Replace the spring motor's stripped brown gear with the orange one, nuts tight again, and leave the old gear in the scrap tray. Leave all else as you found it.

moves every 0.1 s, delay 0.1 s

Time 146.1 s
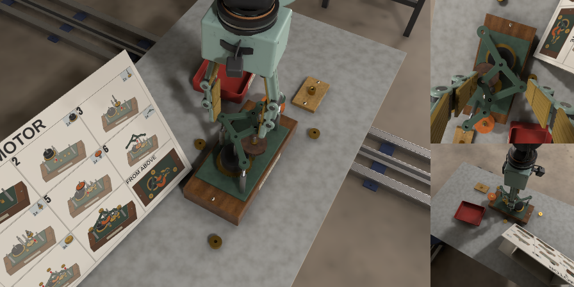C554 R510662390500600500408500539088e523506483

R490487516500497500500
R481493529500496499500
R474499540500495499500
R470506546501494499500
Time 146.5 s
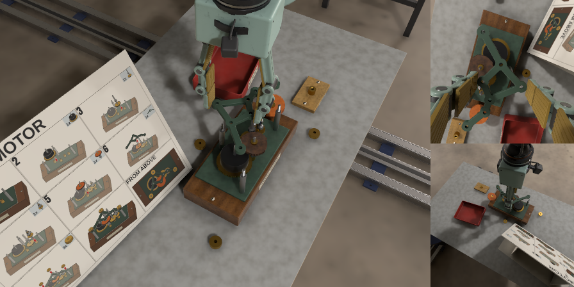C554 R506657396499600500407500536088e521500488

R469508548502494500500
R469510547502494500500
R469513547502493500500
R470514546502493501500
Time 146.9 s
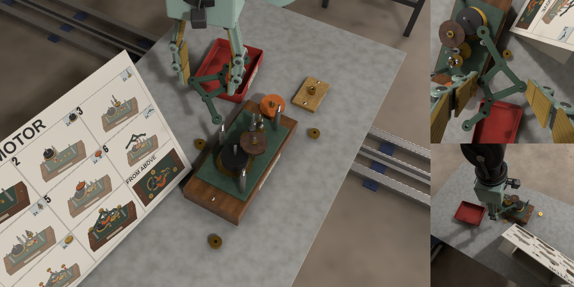C554 R494661415501600499404501527088e513493498

R471516546502494501500
R471518546502494501500
R470520546502494501500
R471522544502494500500
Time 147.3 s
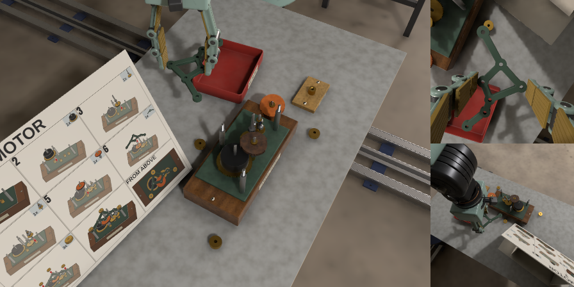C554 R481668435500600499402501518088e505490504

R473525543501494500500
R474529540501493501500
R477533537501494501500
R481538529502494501500
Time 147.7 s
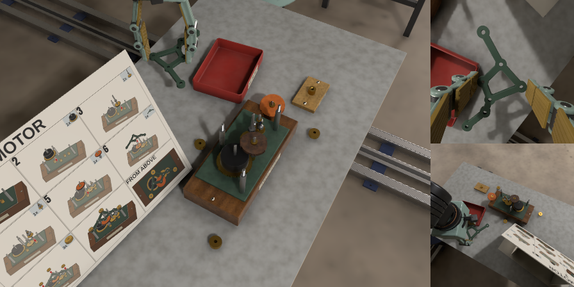C554 R470679452501600499400501508088e494492506

R486539521502495501500
R493532511502496501500
R498522504
R500513500
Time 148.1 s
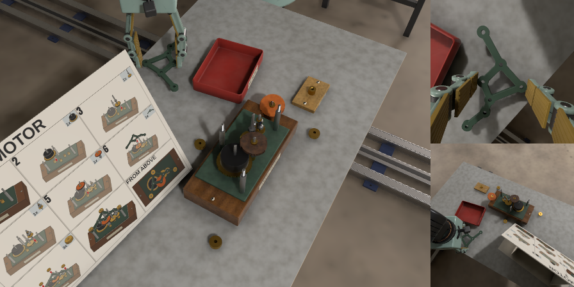C554 R464694462501600500400501501088e484500501

R500510500500500501516
R500505500499500500500
hold
R500499500
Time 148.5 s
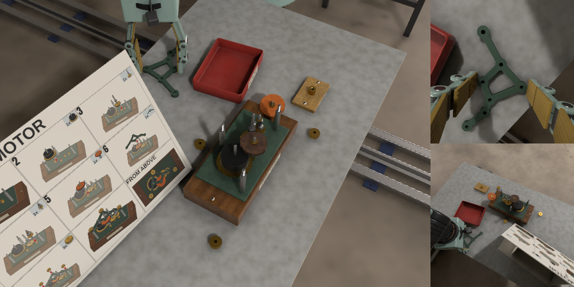C554 R464699462500600500400500500097e483504498

hold
hold
hold
R500494500
R501486499500500500466
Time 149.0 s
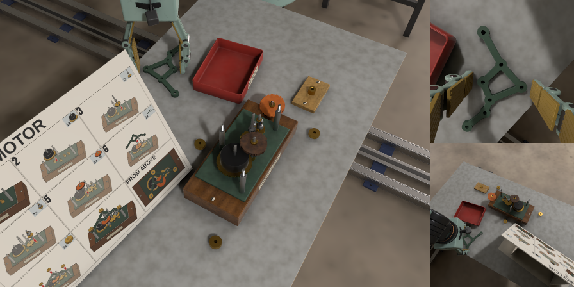C554 R464699462500600500400500500104e483503498

R503473496500501500500
R506464491501503500500
R513458482501505500500
R519458474500505500500
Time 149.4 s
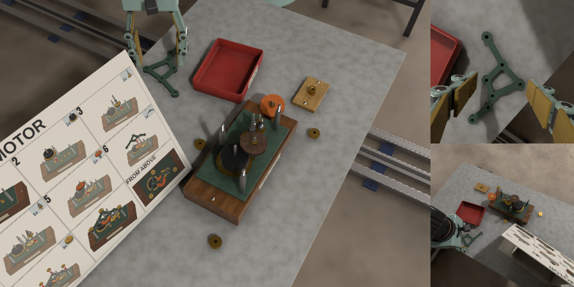C554 R465689460500600500400500502082e487497503

R523462468500505500500
R525465465501505499500
R528469462501506499500
R529472460500506499500
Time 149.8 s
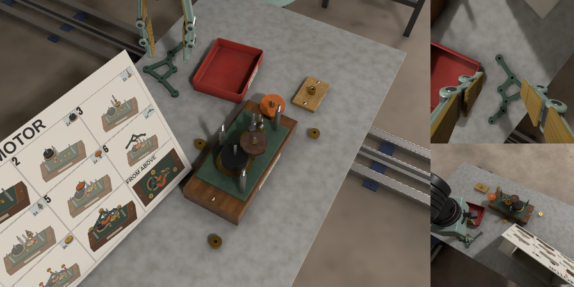C554 R473673448499600500400499510070e499489507

R530474459499505499500
R530477458500505499500
R531478457500505499500
R531481457499505499500
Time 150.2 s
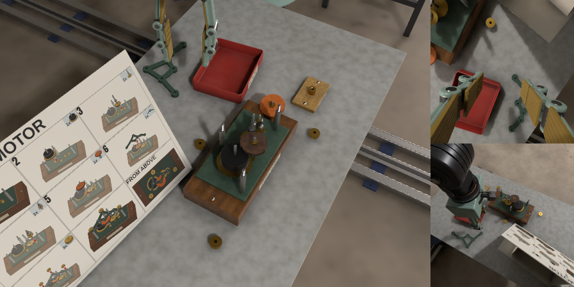C554 R485661432499600501402499518070e509488505

R532483456499505499500
R532485456499505499500
R533489455499505499500
R533492455499505499500
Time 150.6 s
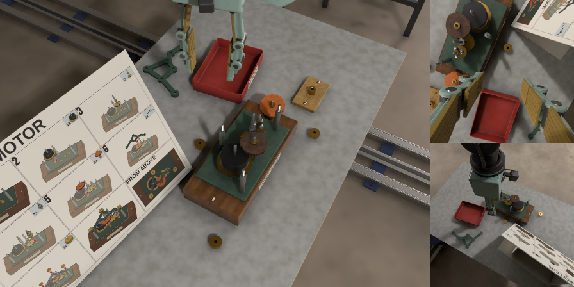C554 R498653414499600501403499525070e517491500

R533500454498505499500
R532507455498505499500
R528522461498506499500
R523534468498505499500
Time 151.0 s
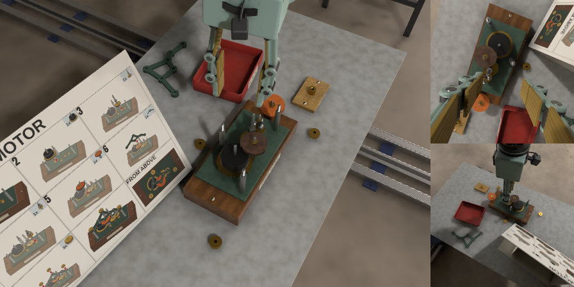C554 R512652396499600501406499533070e525499490

R514538481498504499500
R506534491498503499500
R501529498
R500526500
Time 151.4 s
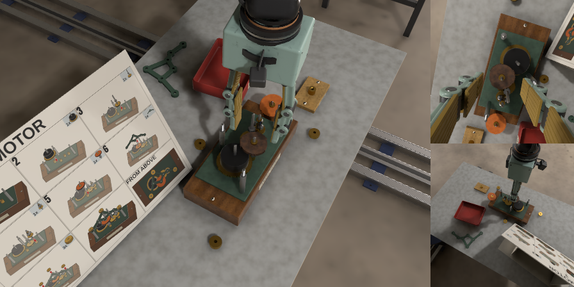C554 R518665386500600502408499539070e527510479

R500520500
R500515500
R500509500
hold
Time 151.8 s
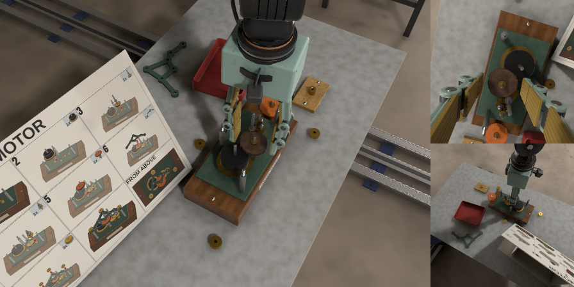C554 R518674386500600501408500539070e527514476

hold
R500499500500500500479
hold
hold
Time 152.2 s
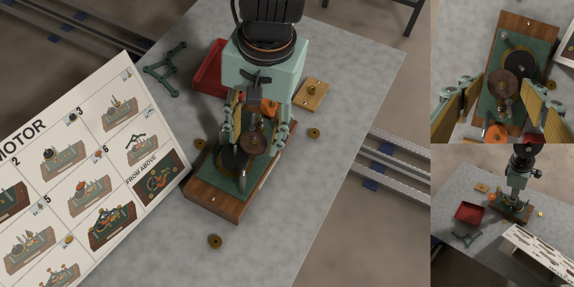C554 R518675386500600500408500539070e527514476

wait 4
R500501500500500500493
R500501500500500500504
hold
hold
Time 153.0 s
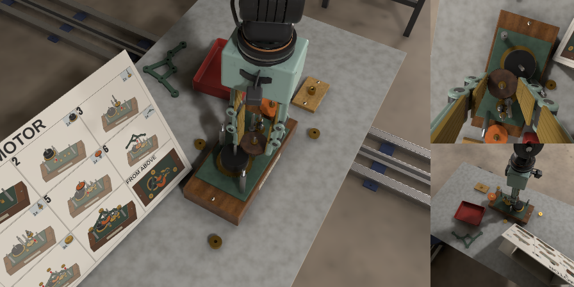C554 R518675386500600500408500539053e527514476

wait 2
R500496500
R500491500
R500485500
R500483500
R500479500
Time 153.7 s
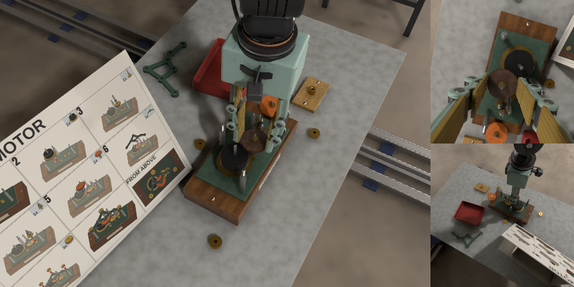C554 R518672386500600500408500539053e527512477

R500473500
R500462502
R499453504
R499446509
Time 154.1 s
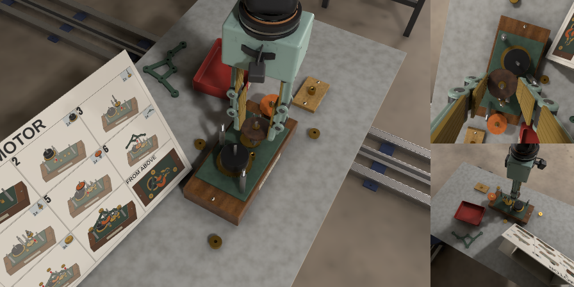C554 R518661387500600500408500539053e527506482

R498447514
R497453524
R495460534
R493478544
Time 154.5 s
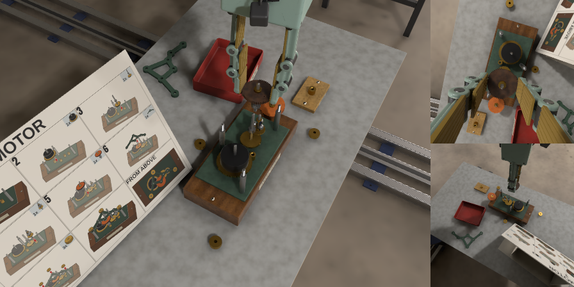C554 R517639393500600499408501539053e528494494

R492495551
R492512552502500500500
R492521551
R493529548
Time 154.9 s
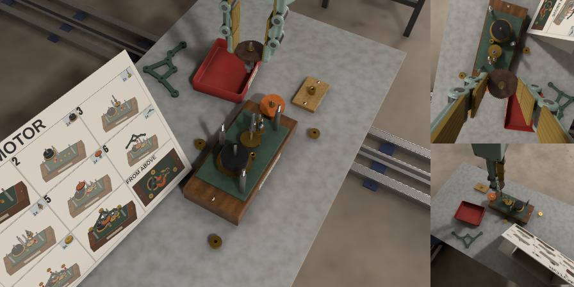C554 R514635412500600498408501539053e527482509

R493532546
R493534544
R493536543
R494538542
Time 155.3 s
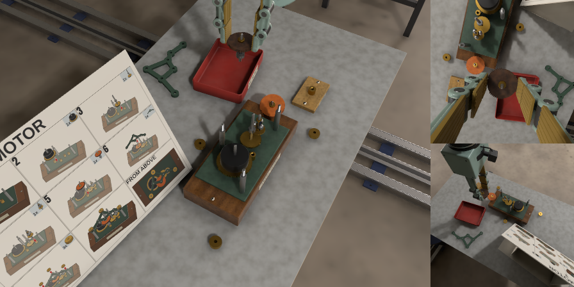C554 R512648431500600499408501539053e525479514

R495539540
R495540538
R495541536
R495540532
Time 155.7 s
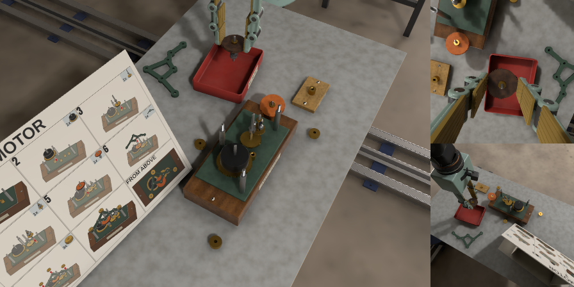C554 R509665448500600499408501539053e521481512

R496538526
R497530516
R499522508
R500515503
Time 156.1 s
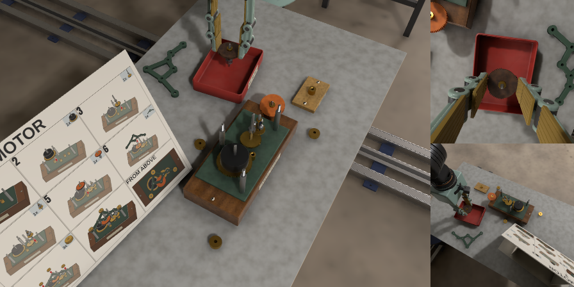C554 R507680459500600499408501539053e517487504

R500511501500500501522
R500506500
R501501500500500500500
R500500500
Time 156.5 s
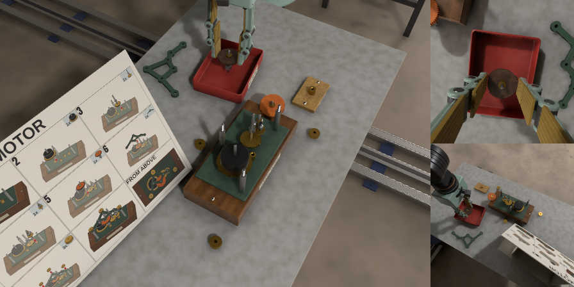C554 R507685460500600500408500539060e517490500

hold
hold
hold
hold
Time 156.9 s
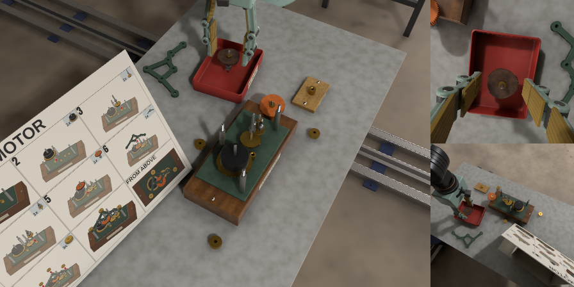C554 R507685460500600500408500539076e516490500

hold
hold
R500495500
R500488500
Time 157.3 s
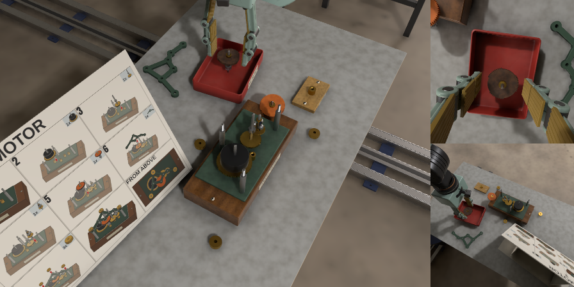C554 R507685460500600500408500539076e516490500

R501479499
R502473496500500500496
R508470486501501499500
R515471474503501499500
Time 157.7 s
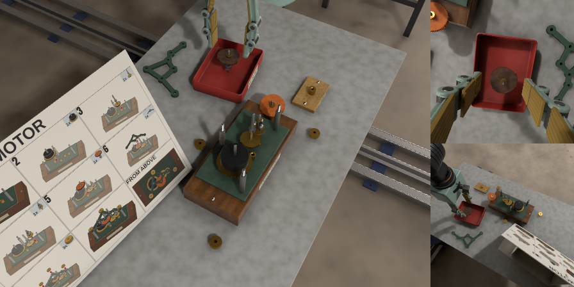C554 R508676458500600500408500539076e518485506

R521479463506501498500
R525486458509501496500
R526493456511501495500
R527498455512501494500
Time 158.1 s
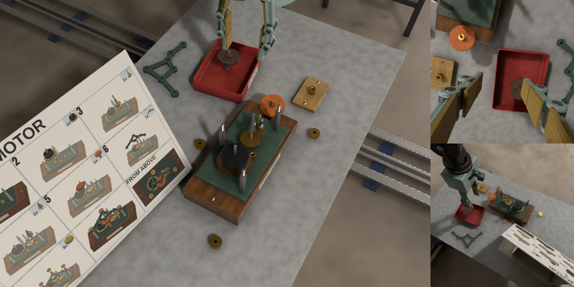C554 R517667444503600509409499541072e524485505

R527503454511501494500
R526508456509501494500
R522515463506501495500
R517521472504501496500
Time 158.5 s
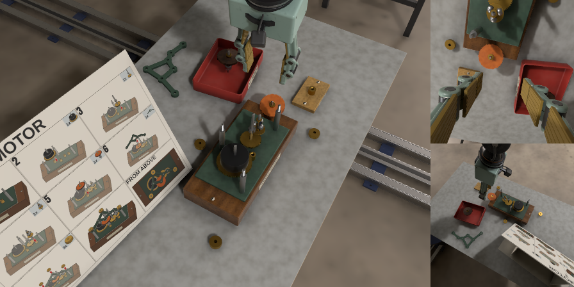C554 R527668426510596525409498542072e527500488

R510521485
R504517494
R500509499
hold
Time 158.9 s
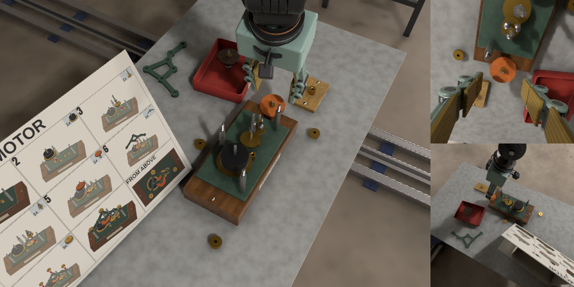C554 R531675420512595528409499542072e528510479

hold
hold
R500507500500502500500
R500514501500503500500
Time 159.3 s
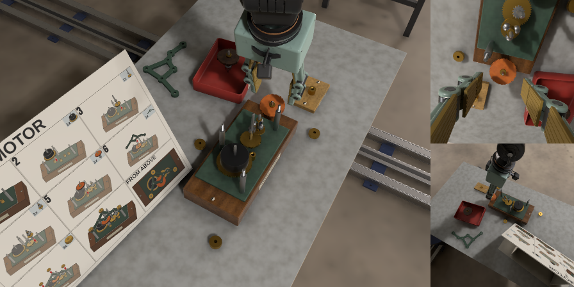C554 R531676420512596527410500543072e528510479

R500522500500503500500
R500524500499502500500
R500520500
R500514501
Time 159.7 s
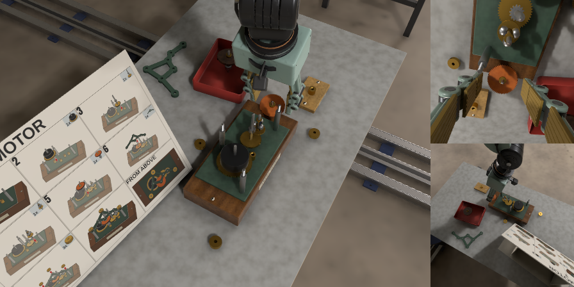C554 R531685420513596526411500546072e527514475

R500506500
hold
R500500499500501500500
R500499500500501500478
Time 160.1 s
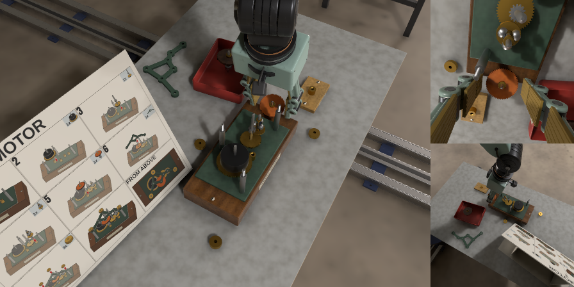C554 R531687420513596526411500546072e527516474

R500500500500500500500
hold
hold
R500500500500500500492
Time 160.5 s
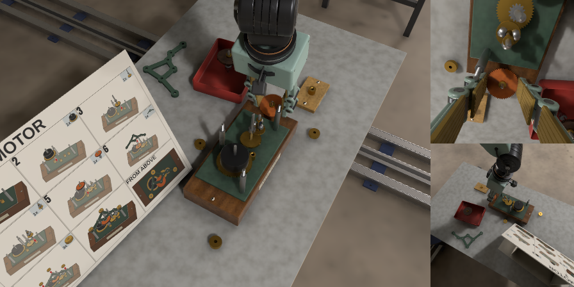C554 R531687420514596526411500546054e527516474

hold
hold
R500500500500500500504
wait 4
R501494501
R502487502
R502479503
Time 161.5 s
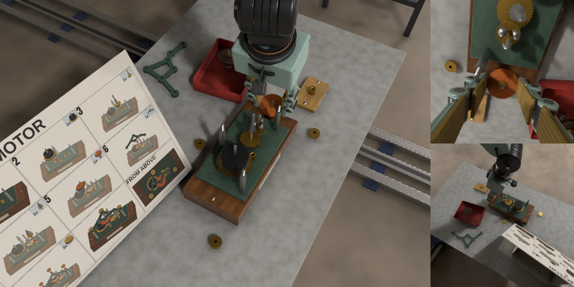C554 R531687420514596526411500546053e527516474

R501475502
R500471501499500501500
R500467499497499502500
R498459496494499503500
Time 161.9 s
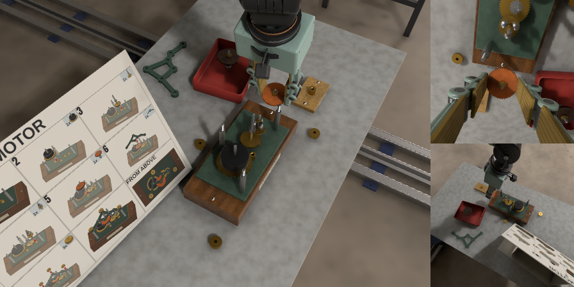C554 R531677421513596525411500547053e528508480

R496451492491499505500
R494447486490499506500
R493448481489498506500
R491451475490498506500
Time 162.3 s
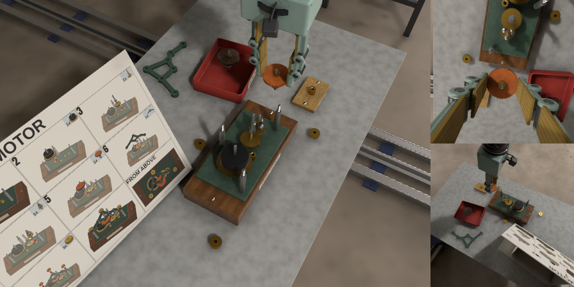C554 R530657418507599513411501545053e531494494

R490453471492498505500
R488459465495499503500
R485469460497499501500
R484487459
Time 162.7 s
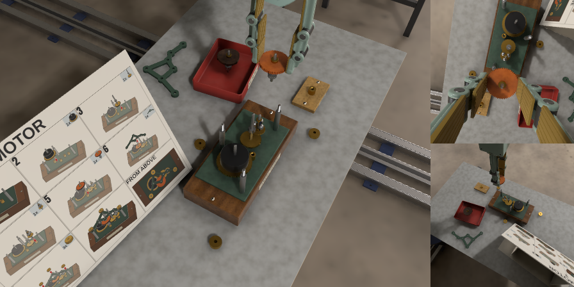C554 R526638406500600501410500543053e532487502

R486508461499499500500
R489531468499498501500
R491546477
R494555485497499501500
